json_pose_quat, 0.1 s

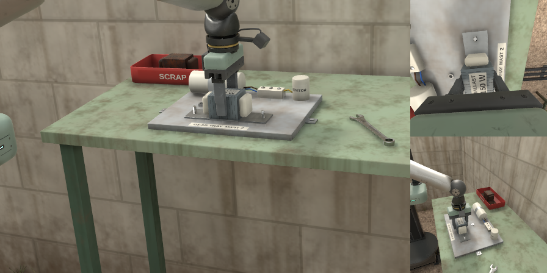R 550 377 922, 0 0 -100, 0 -100 0, 56. Camera 1071 -877 1388, -39 84 -37, 92 39 -8
{"arm": {"position": [0.550, 0.377, 0.922], "rotation": [0.000, 1.000, 0.002, -0.001], "gripper": 0.056}}

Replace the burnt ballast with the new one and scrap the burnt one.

{"arm": {"position": [0.549, 0.377, 0.924], "gripper": 0.046}}
